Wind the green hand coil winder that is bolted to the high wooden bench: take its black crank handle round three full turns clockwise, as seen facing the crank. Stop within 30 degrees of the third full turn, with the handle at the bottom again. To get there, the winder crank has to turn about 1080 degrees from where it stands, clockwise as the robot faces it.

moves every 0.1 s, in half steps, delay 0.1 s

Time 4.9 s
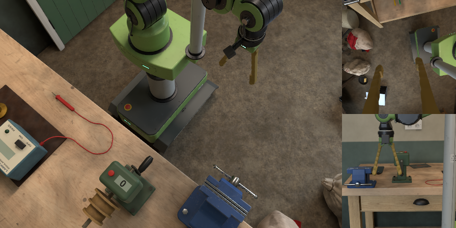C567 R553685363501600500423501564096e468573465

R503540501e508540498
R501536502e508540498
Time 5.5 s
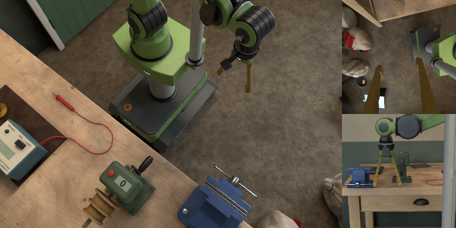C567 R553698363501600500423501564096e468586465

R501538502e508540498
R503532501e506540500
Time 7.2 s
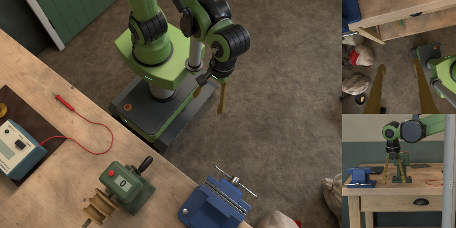C567 R528701343487598483423501564082e467598471

R414490429479500519495
R412496428479500519500
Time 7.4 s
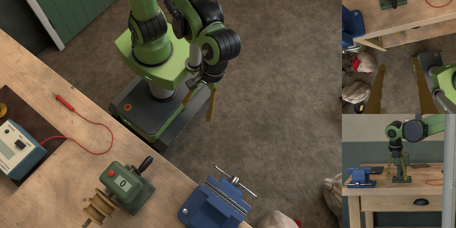C567 R518700336481595476423501564078e468598472

R414500429480500517496
R419506430480500517500
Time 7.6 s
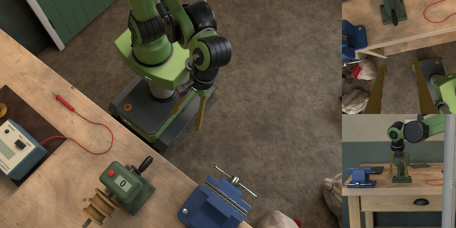C567 R509700327475592470423500564074e470598471

R421514431479500519496
R431520434480500517500
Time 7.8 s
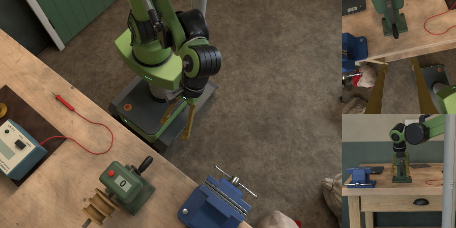C567 R499700320471588464423501564070e472598470

R442524443483502514500
R459524458487502511500
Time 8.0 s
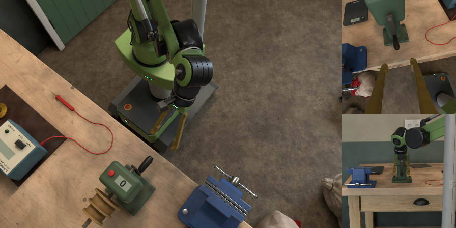C567 R491703312466584458423500564066e474597466

R476520472490500509500
R490510489
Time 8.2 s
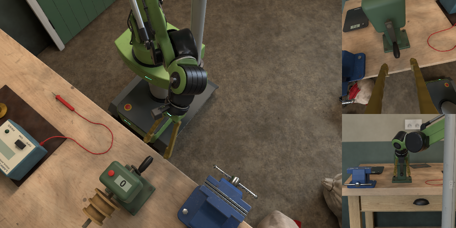C567 R486706307462581454423501564066e476597462

hold
hold
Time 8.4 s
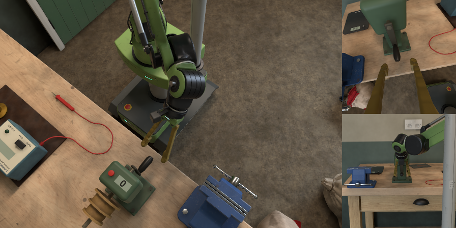C567 R485707305461579453423500564066e476597460

hold
hold
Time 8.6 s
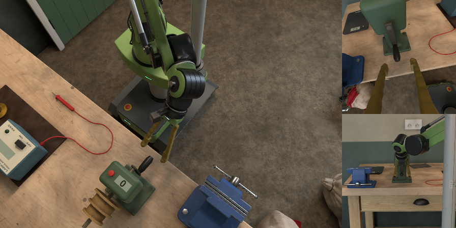C567 R485707305460579453423500564066e476597460

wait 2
R505498503
hold
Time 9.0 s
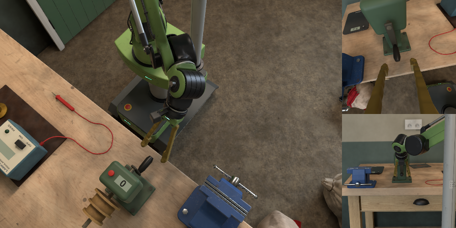C567 R485707305460579453423500564066e476597460

hold
hold
R489510485500498500488
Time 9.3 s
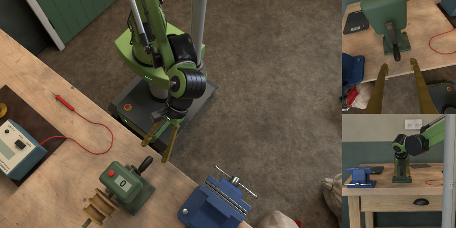C567 R485707305460579453423500564066e476597460

R476524466500498500479
R471530457500498500500
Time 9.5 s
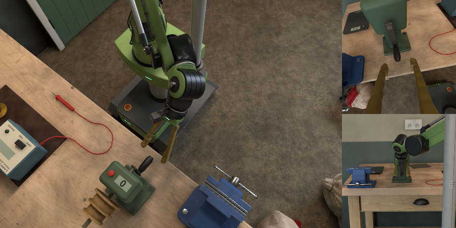C567 R484708304461579452423500564066e477597459

R471526461500498500460
R478518471500500500460
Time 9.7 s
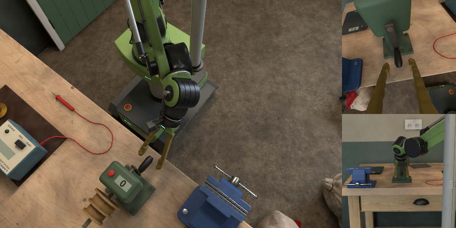C567 R481711299461579452422500563053e478597453

R489512485500500500460
R496504495500500500465
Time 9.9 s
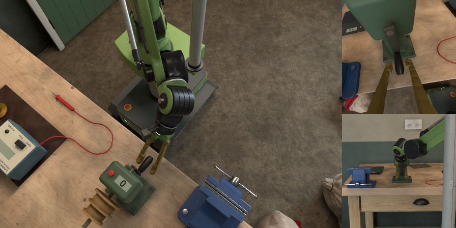C567 R478714295461579452422500563035e479597449

hold
R502498499
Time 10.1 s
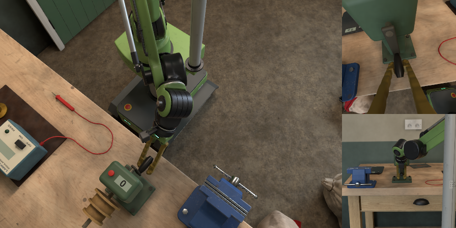C567 R477715295462579452422500563020e480597448

hold
R504498499
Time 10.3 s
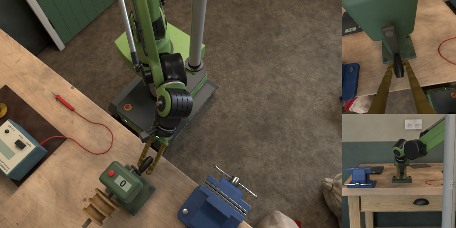C567 R477715295462579452422500563020e480597448

R515496489
R531492478
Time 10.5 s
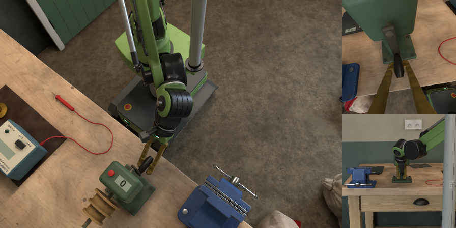C567 R477715294462579452422501563020e480597448

R545480464
R554466459
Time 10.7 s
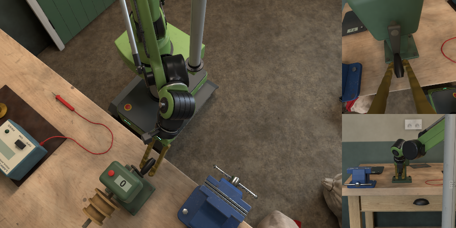C567 R480714292462579452422501563020e480597446

R554442459
R546422466
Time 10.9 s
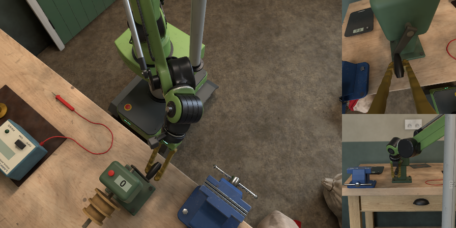C567 R485711288462579452422501563021e481597443

R529406480
R513396494
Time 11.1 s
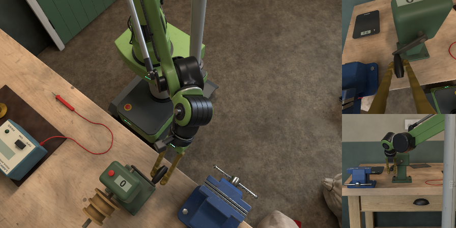C567 R490704284462579452422501563020e482597442

R490392514
R470398531
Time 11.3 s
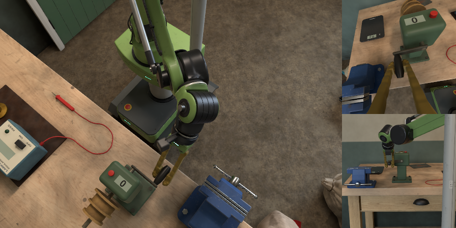C567 R491693283462579452422501563020e481597445

R450416546
R436438556
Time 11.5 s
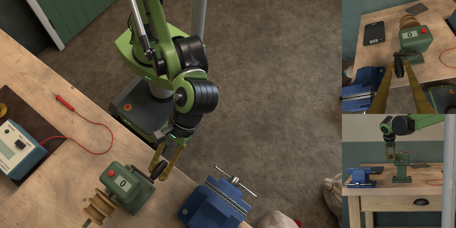C567 R489683285462580452422501563020e479597452

R428468563
R423494567
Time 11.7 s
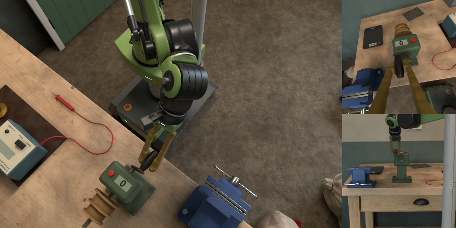C567 R482676290463579452422502563020e477597460

R430524562
R436550556
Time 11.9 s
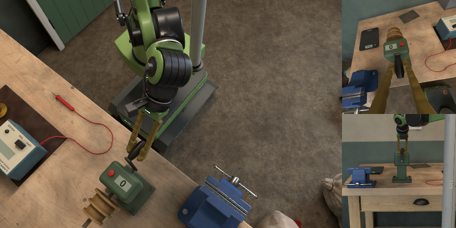C567 R474675297463579452422502563019e475598469

R453572542
R467588529
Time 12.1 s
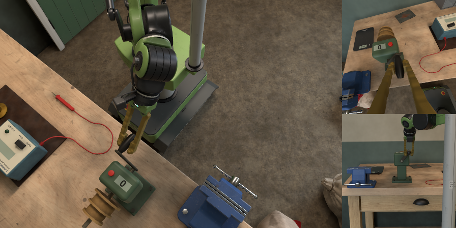C567 R467680303463579451422502563020e475599475

R489602512
R511602494
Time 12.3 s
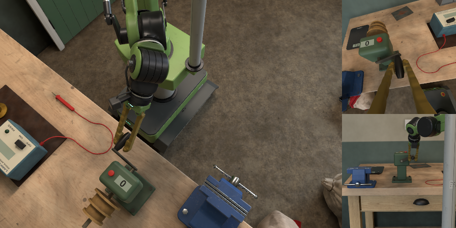C567 R463689306463579451422502563020e476599476

R533598477
R551586463
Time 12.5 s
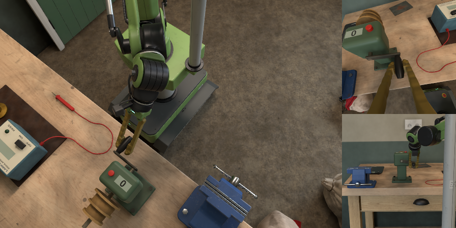C567 R463700306462578451422501563021e476598471

R568560449
R574536443
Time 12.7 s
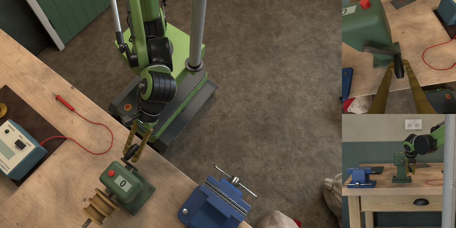C567 R468710302461578451422501563020e477597460

R579506439
R578480441
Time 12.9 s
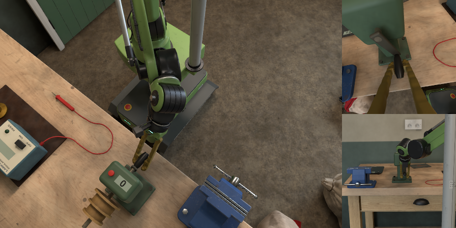C567 R475714296462579451422501563020e479597450

R570450448
R558428458
